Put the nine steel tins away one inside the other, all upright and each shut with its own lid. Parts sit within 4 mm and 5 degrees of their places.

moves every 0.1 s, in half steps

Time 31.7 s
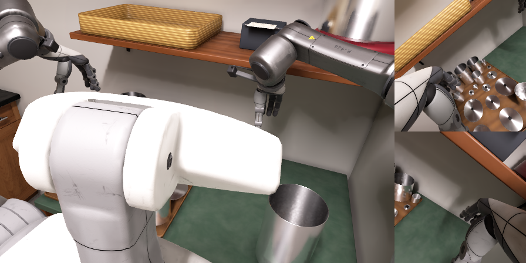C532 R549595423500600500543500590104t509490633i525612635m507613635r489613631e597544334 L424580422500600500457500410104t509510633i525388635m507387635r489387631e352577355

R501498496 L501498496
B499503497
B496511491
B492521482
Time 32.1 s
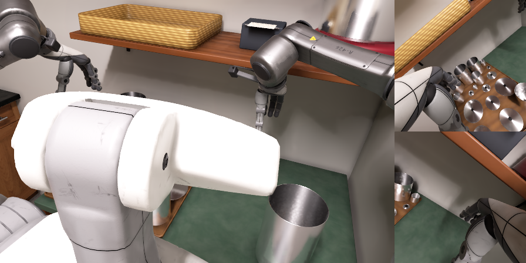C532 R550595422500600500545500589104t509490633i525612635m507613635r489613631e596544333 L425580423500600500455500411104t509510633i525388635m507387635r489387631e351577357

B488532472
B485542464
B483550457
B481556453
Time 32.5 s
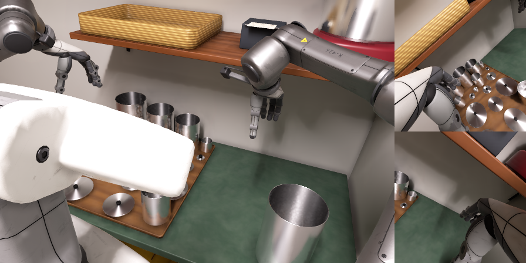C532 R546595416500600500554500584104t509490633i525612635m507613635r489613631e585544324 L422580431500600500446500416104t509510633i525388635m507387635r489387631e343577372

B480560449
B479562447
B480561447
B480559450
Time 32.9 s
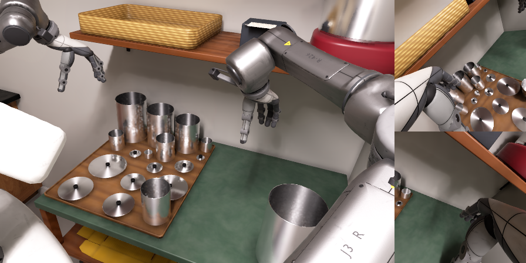C532 R541595409500600500566500575104t509490633i525612635m507613635r489613631e566544312 L420580443500600500434500425104t509510633i525388635m507387635r489387631e334577395

B482554454
B484547459
B487539466
B489529475
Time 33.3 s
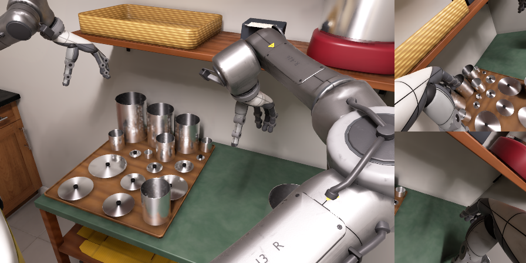C532 R537595405500600500574500567104t509490633i525612635m507613635r489613631e550544304 L421580452500600500426500433104t509510633i525388635m507387635r489387631e329576415

L503496494 B493518485
B497507494
hold
hold
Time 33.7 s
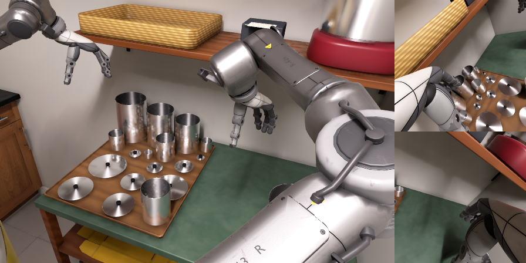C532 R537595403500600500576500565104t509490633i525612635m507613635r489613631e546544303 L421580452500600500424500435104t509510633i525388635m507387635r489387631e328576420

hold
hold
hold
hold
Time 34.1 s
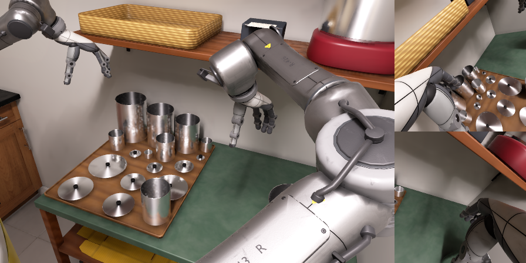C532 R536595404500600500575500566104t509490633i525612635m507613635r489613631e545544303 L420580453500600500424500434104t509510633i525388635m507387635r489387631e328577420

hold
hold
hold
R497496497 L499500496
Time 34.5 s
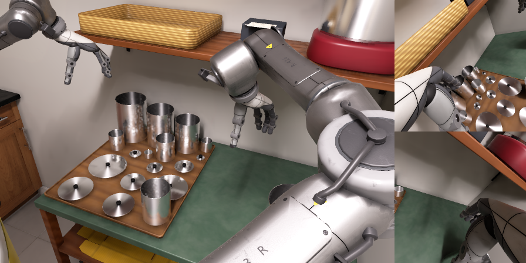C532 R537595403500600500576500566104t509490633i525612635m507613635r489613631e545544303 L421580453500600500424500434104t509510633i525388635m507387635r489387631e328577420

R487492493503498506500 L499512499
R476484487507494513500 L499528501
R465474479511492520500 L501548504
R454468473513490527500 L503564506500502500500
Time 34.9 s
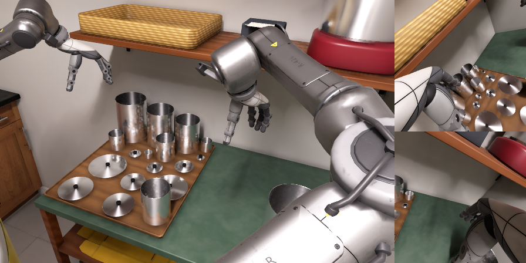C532 R530591401490599505573504569104t509490633i525612635m507613635r489613631e548544300 L421588454500600500424500435104t509510633i525388635m507387635r489387631e327581420

R446464471515488533500 L503580506
R441462471517486534500 L501588507500502500500
R438462471517486534500 L501592510
R438462471515486535500 L501590510503502500500
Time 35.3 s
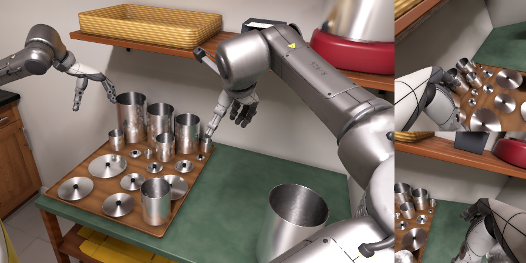C532 R517584396467593514564511576104t509490633i525612635m507613635r489613631e553548291 L422607456500600499424499436104t509510633i525388635m507387635r489387631e325592418

R441462471517486537500 L501590510
R441462471517486537500 L503590509500502500500
R441464471515486535500 L503584509500502500500
R442466473515486533500 L501576507
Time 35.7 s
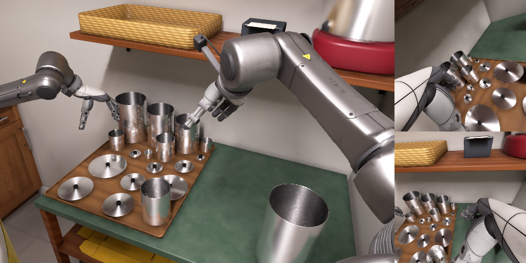C532 R504576392444580520553516583104t509490633i525612635m506613635r489613631e557555285 L422625459500600500422499437104t509510633i525388635m507387635r489387631e323601415

R448470476514488531500 L500566506
R458474480513490527500 L501552504
R470480484508492520500 L500534503501502499500
R480488489506494511500 L500522500
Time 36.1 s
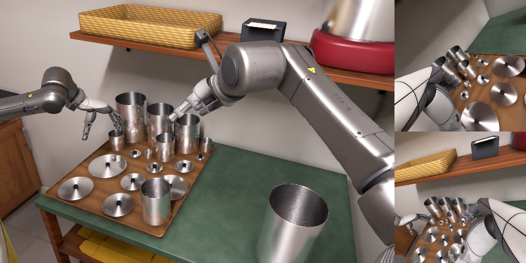C532 R495571389431569522545517588104t509490633i525612635m506613635r489613631e559561283 L422635460500600500422500437104t509510633i525388635m507387635r489387631e323607413

R490494493503498506500
L500502497
R499498496
hold
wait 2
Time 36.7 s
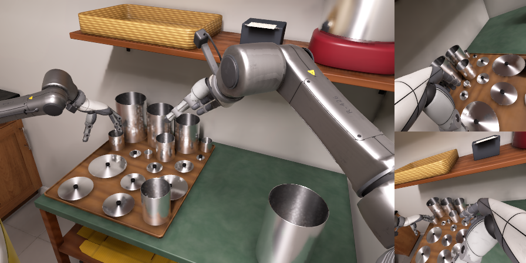C532 R494571388429567522544517588104t509490633i525612635m506613635r489613631e560562283 L423636461500600500422500438104t509510633i525388635m507387635r489387631e323608413

R499498496 L499494496
R499496493 L497494494
hold
hold
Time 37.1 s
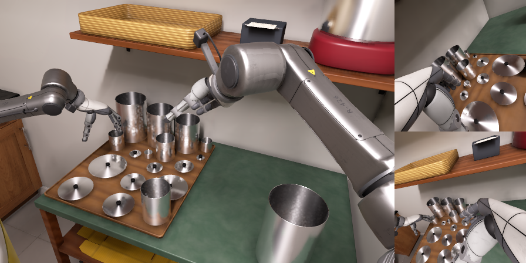C532 R494570388429567522544517588104t509490633i525612635m506613635r489613631e560562282 L422636460500600500422500438104t509510633i525388635m507387635r489387631e322608413

L500496497
hold
hold
R494498497500500506500
R489498500500504514500e500504503
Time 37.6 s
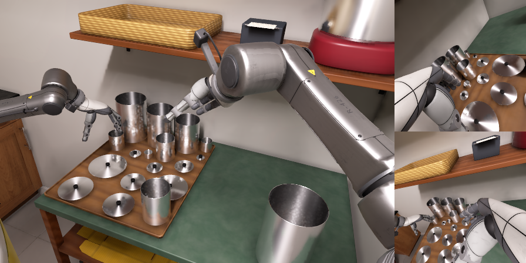C532 R494570388428566522544518588104t509490633i525612635m506613635r489613631e560562283 L422636460500600500422500438104t509510633i525388635m507387635r489387631e322608413

R480496503498508524500e500506503
R473492504496510532500e500512506 Le503492503
R467490507493514544500e503520509
R465486510491518557500e503524509 L500498497
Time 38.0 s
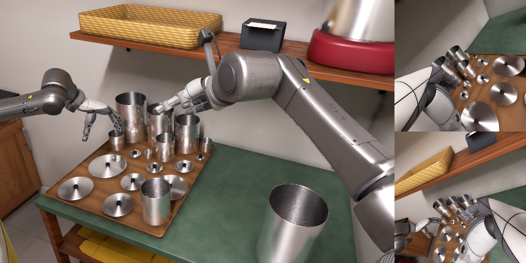C532 R488568390417549526545531584104t509490633i525612635m506613635r489613631e560564283 L422636460500600500422500438104t509510633i525388635m507387635r489387631e322607413

R462484510487520566500e504530507
R463480511483522576500e504534507
R469478514477524588500e504538507
R476476515471524596500e504540507
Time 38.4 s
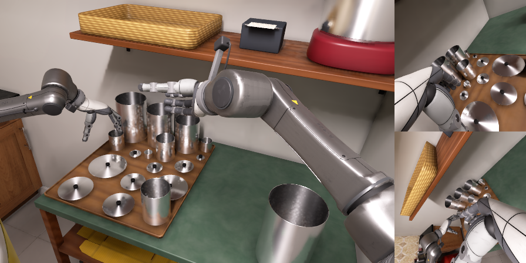C532 R480563394407504537532562572104t509490633i525612635m506613635r489613631e561569285 L422636460500600500422500438104t509510633i525388635m507387635r489387631e322607413

R487478518465526602500e503548511
R497480520461526609500e503546509
R510490521454524616500e501548507
R521500524450524623500e499552510
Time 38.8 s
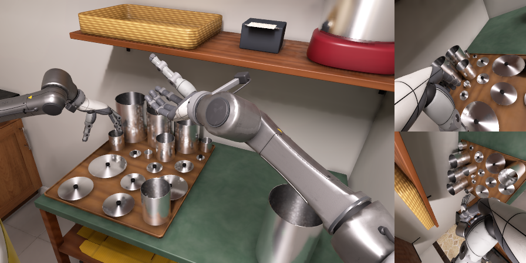C532 R480557400434454559482586548104t509490633i525612635m506613635r489613631e561577286 L422636460500600500422500438104t509510633i525388635m507387635r489387631e322607413

R531514526447522626500
R539528526445520627500
R545544523444520628500
R545558520445520630500e497552503
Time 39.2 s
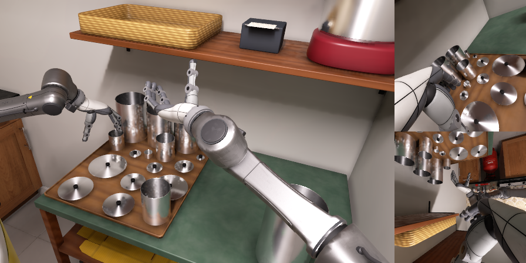C532 R491562407495450586419552526104t509490633i525612635m506613635r489613631e561588287 L422636460500600500422500438104t509510633i525388635m507387635r489387631e322607413

R542574514447520628500e496552501
R538582510451520627500e493554504
R534592506453522623500e493556501
R528594500458522617500e491548503
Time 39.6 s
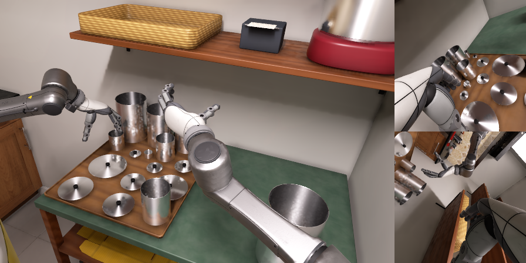C532 R501581411534500594409477534104t509490633i525612635m506613635r489613631e560598288 L422636460500600500422500438104t509510633i525388635m507387635r489387631e322607413

R523596494462524610500e491542503
R520592489467526600500e492540500
R514588486470526592500e492538500
R510580485474528582500e492536500
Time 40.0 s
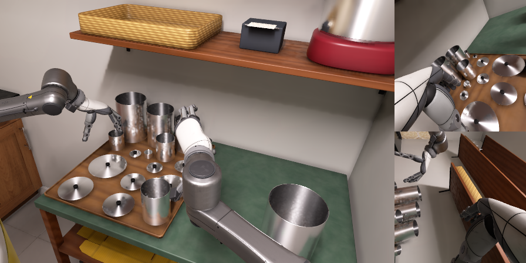C532 R505603409531549582452434558104t509490633i525612635m506613635r489613631e558607287 L422636460500600500422500438104t509510633i525388635m507387635r489387631e322607413

R506572483478526572500e491528503
R504564482481524561500e493522501
R502554482484522549500e494520500
R500542483488520540500e494514503
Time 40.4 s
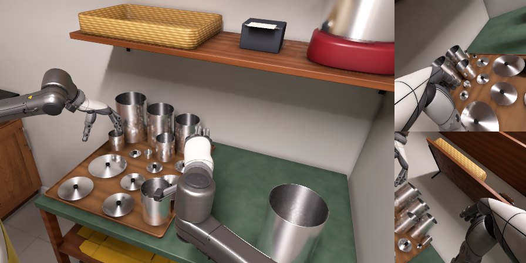C532 R506618405516571569496431572104t509490633i525612635m506613635r489613631e557612287 L422636460500600500422500438104t509510633i525388635m507387635r489387631e322607413

R500530486491514528500e496510501
R500520492494510517500e497508503
R500506494497504508500e497500506
hold
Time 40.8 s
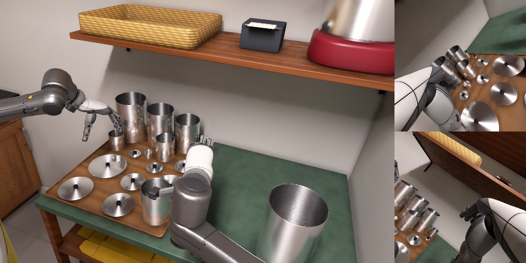C532 R506623404510576565512434574104t509490633i525612635m506613635r489613631e556614287 L422636460500600500422500438104t509510633i525388635m507387635r489387631e322607413

hold
hold
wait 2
Li499500500m500507500r500502500
Li496500500m499528494r499521500
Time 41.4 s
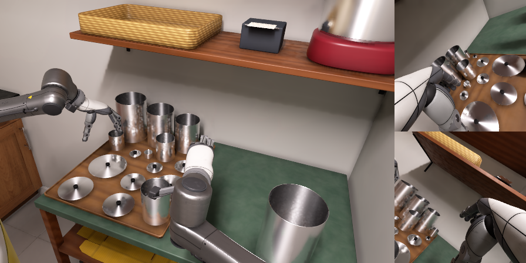C532 R506623404510576565512435575104t509490633i525612635m506613635r489613631e556614287 L422636460500600500422500438104t509510633i524387635m506393635r489389631e322607413

Li493500500m499553474r499555485
Li493500500m500554451r500562458
Lm501531459r501541445
Lm501509478r502514459
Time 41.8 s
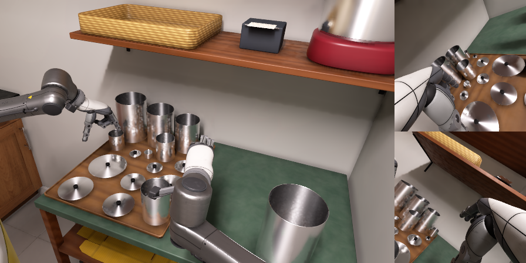C532 R506623404510576565512435575104t509490633i525612635m506613635r489613631e556614287 L422636460500600500422500438074t509510633i517388634m506452587r488456582e322607413

Lm501502492
Lm500501494r501500494
hold
Ri499500500m500494500r500499500
